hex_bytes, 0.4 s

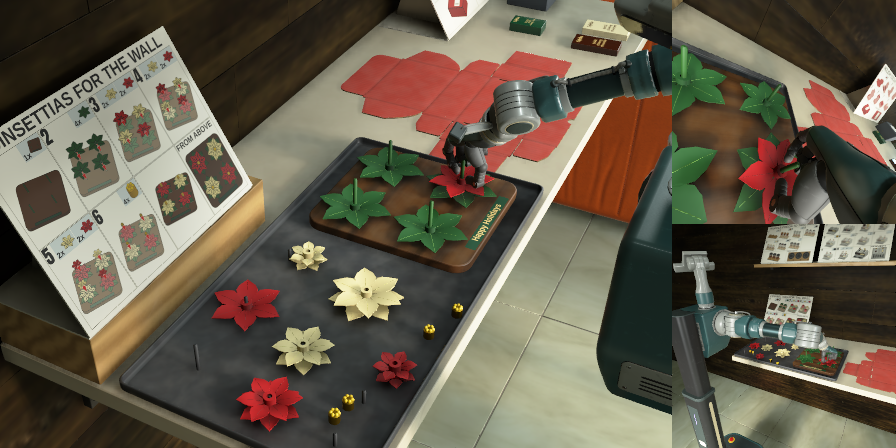R 227 913 1363, 1 100 0, -48 0 88, 13, tips 17 26 106, 18 65 108, 7 44 66, -10 41 58, -22 41 53. Base. Camera 955, 0 60 80, 100 1 0

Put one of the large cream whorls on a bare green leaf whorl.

8077FD647800800800DBD8008008008008008007F87FC8368018098338007EF829800800800
